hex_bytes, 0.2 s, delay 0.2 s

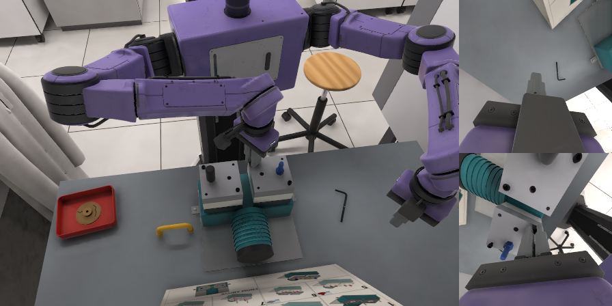R 54 639 440, 0 100 0, -70 1 71, 8. L 352 626 275, 0 100 0, -72 0 70, 0. Base. Camera 807, -1 81 58, 100 1 0

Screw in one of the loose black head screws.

7F78068017F97EADC7FFF800800800800800800FFF800800800
